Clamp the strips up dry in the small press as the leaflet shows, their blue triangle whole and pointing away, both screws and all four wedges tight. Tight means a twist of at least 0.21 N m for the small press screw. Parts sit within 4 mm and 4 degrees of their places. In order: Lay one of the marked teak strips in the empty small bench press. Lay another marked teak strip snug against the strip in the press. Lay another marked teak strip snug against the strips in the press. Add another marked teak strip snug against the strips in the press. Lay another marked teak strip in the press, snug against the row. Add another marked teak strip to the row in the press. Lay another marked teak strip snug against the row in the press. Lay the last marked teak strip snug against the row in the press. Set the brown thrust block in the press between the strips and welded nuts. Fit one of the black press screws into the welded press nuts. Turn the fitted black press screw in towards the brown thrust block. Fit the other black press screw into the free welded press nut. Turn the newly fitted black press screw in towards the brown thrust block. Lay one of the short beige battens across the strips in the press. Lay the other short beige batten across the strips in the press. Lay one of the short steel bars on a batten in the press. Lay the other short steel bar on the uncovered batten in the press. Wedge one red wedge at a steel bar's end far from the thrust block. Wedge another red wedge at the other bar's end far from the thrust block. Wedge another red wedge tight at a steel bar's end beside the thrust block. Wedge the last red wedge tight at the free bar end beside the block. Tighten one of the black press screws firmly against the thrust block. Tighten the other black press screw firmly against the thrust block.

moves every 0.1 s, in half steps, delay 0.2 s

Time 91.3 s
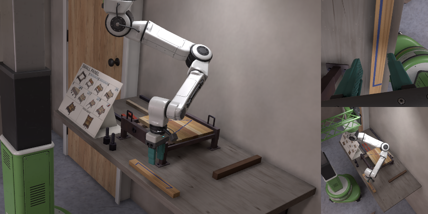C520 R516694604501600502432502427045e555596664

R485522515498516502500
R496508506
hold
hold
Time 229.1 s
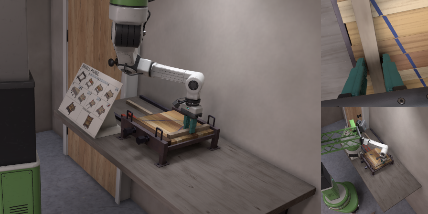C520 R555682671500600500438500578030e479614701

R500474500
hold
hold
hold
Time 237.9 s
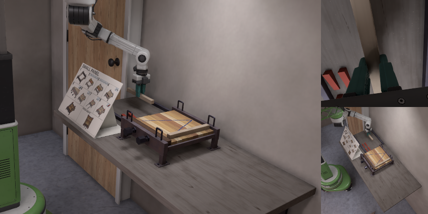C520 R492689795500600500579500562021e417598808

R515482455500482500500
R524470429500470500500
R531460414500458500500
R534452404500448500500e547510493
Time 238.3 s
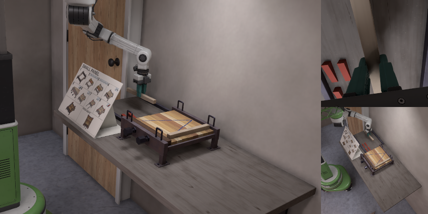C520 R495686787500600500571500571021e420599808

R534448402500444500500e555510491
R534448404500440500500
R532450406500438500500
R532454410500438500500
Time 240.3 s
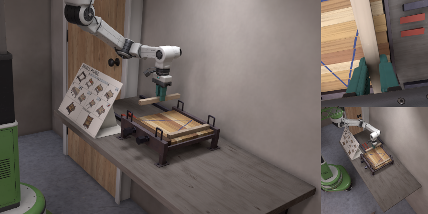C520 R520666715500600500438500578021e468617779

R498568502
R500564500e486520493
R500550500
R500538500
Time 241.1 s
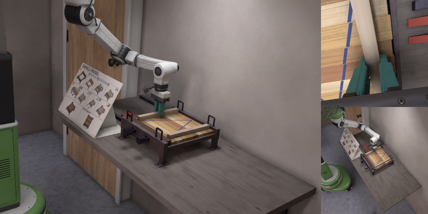C520 R519685716500600500438500578021e463624777

hold
hold
hold
hold
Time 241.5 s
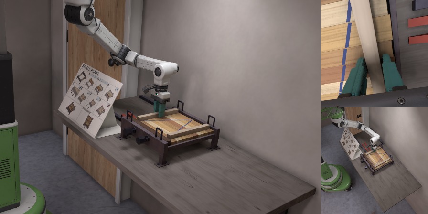C520 R519686716500600500438500578030e463625777

R500476500
R500452502500502498500
R501438512502516496500
R502440528506532496504e512454533
R505452552508546494500e501444546
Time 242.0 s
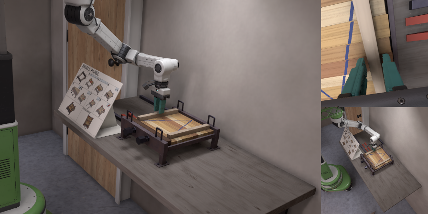C520 R519678717501600500442500581030e464622779

R506468574508554492500e483444555
R506484593510558493500
R508494601512560495500
R507504609514560495500
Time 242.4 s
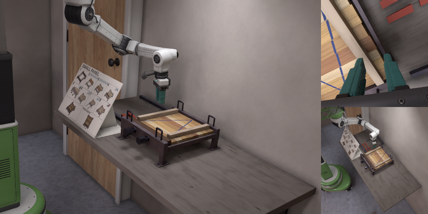C520 R521670731507600505475497597034e461610790

R509508615514558495500
R509512619514558497500e451452547
R509514619516558499500e455452541
R509516619516556499500e458458534
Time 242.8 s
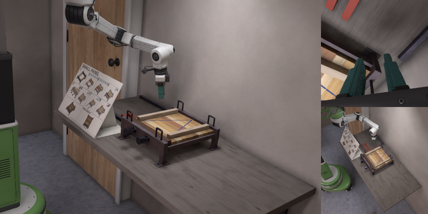C520 R522671752513599510511488599034e454603798

R509516619516552497500e458464528
R509516621516550499500
R509516619518548499500
R509512615516544499500
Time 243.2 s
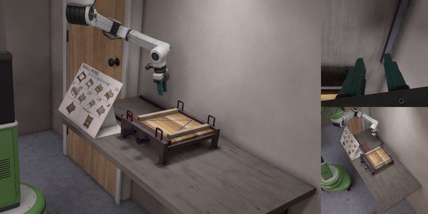C520 R524675777519597515547477585034e445594805

R508510607514538501500
R505506584512530501500
R504502558508520500500e494486506
R502500530504510500500
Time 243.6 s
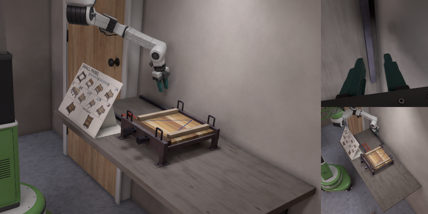C520 R526678802525595519572469563034e438590809

hold
hold
hold
hold
R496522504
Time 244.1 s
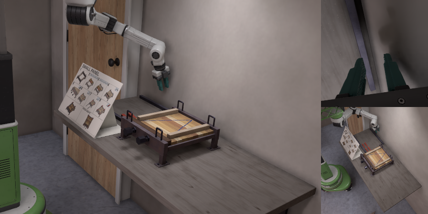C520 R526678806525595520574468559034e438588809

R491546509
R485572517
R485582519
R485580515
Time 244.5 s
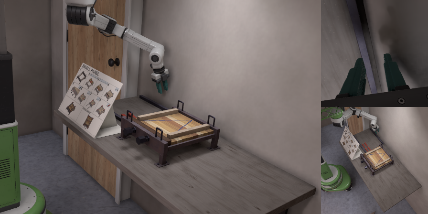C520 R525686808525595520574468559034e437594808

R491566509e505534484
R496552506e509526487
R498544502e509524487
R498540500e507526486
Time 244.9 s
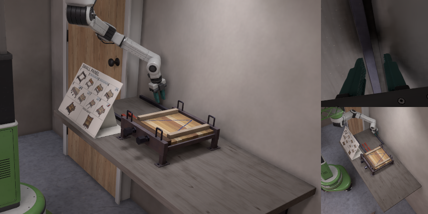C520 R523701810525595520574468559034e438602804

R500534500e509520489
R500522500
hold
hold
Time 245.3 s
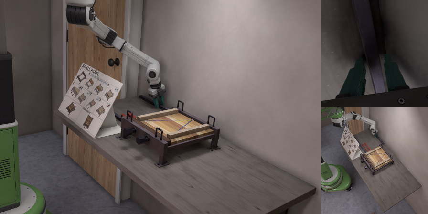C520 R523708810525595520574468559034e439606802

R500498498500500500466
hold
hold
hold
hold
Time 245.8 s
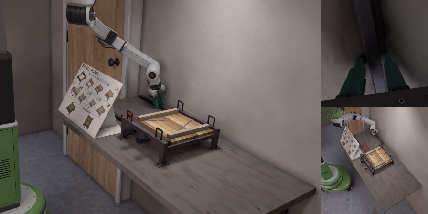C520 R523708810525595520574468559026e439606802

hold
R500500502
R500482502
R500458502
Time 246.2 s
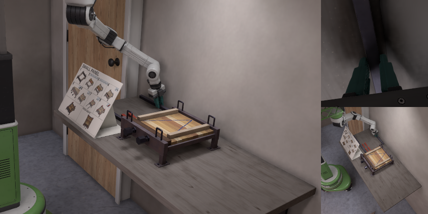C520 R523708810525595520574468559021e439606802

R502430502
R502414500
R500420500e489452521
R500440498e493462516
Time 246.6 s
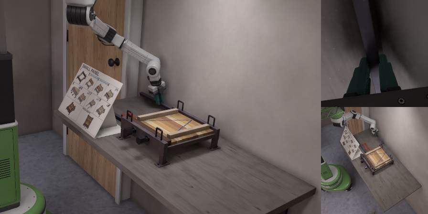C520 R523700810525595520574468559020e437602805

R500468500e496480508
R500488500e500496502
Re502500500
hold
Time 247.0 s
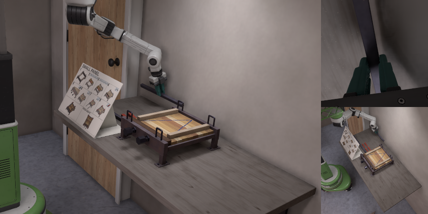C520 R523688810525595520574468559020e435594808

hold
R501486480
R505472454
R508458426
R512450409500498500500e524476501
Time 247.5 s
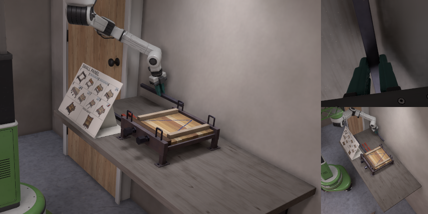C520 R523687807525595520574468559020e436593808

R512448397496490500500e536480496
R513446391492482500500e543490491
R511448390488474501500e545498487
R511450388486470501500e551504481
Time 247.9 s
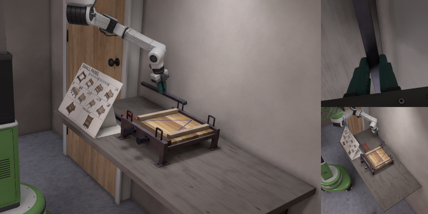C520 R525679791525595520572468562020e440590808

R511452386486466503500e560506476
R511454384486464503500e564510470
R511456384488462503500e566510466
R511458384488462503500e569512460
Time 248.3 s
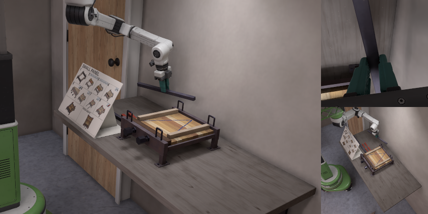C520 R528667765518597516554477581020e454591803

R511460384488462503500e571512454
R511462382488460505500e573514446
R511466380488458505500e574516438
R511468380488458505500e570516434
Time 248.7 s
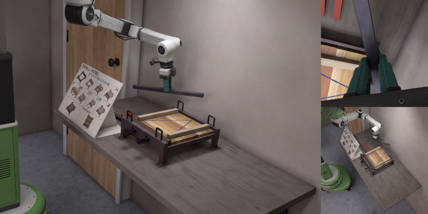C520 R530659741511599511529486595020e469594793

R511472382490458507500e568514428
R511476380490458507500e567514422
R513482379492458508500e563514416
R511486378492458508500e557512413
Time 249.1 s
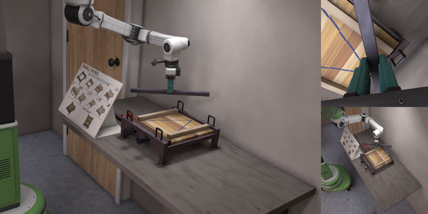C520 R532653716503600506498494600020e484597778

R511492378494460508500e554510407
R511498378493460510500e546514403
R511508378495462510500e540514398
R511516382495464510500e532512400
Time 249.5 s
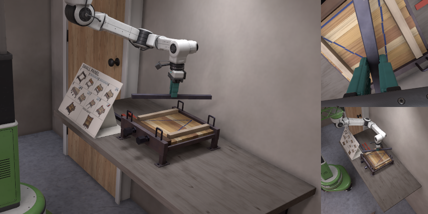C520 R535652691496600500468498595020e495600758

R511526388498468508500e524512403
R510534400498472506500e517510411
R509532422498480504500
R507524450498488502500
